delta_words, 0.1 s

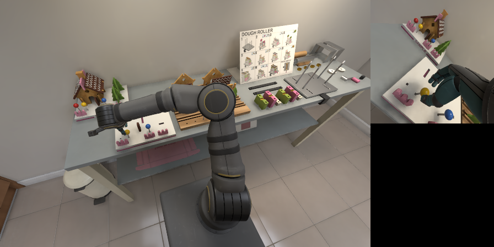R -267 524 379, 2 100 -3, -30 3 95, 32, tips 13 17 104, 18 61 105, 4 61 106. Base. Head -18 52. Camera 1472, 0 79 62, 100 0 0

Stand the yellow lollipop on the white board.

R up 3 open 1t500499500i500500500m500500500 B500500500
